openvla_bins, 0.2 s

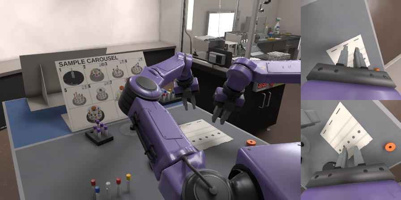R 254 71 911, -19 77 60, 97 24 0, 21. L 166 24 1021, 25 75 61, 97 -18 -18, 21. Base. Camera 511, 1 -92 -39

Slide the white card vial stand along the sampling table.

128 131 129 128 128 128 57 128 131 129 128 128 128 57 128 128 128
